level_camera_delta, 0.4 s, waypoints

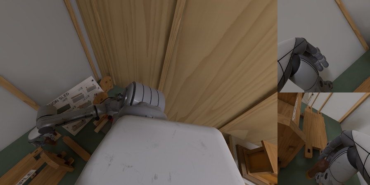R -572 636 188, -4 100 1, -82 -3 -57, 25, tips 15 28 134, 25 69 135, 6 70 136, -11 46 60. L -646 388 -99, -29 91 28, 66 41 -63, 32, tips 15 -27 134, 25 -75 135, 7 -74 135, -11 -75 131. Base. Head -81 46. Camera 1590, 0 72 70, 100 -1 0

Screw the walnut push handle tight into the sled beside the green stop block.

R585449556502509515485t500514496i499493498m500492497r499501500 L501499501500500500500t500499500 B500500500 E501500
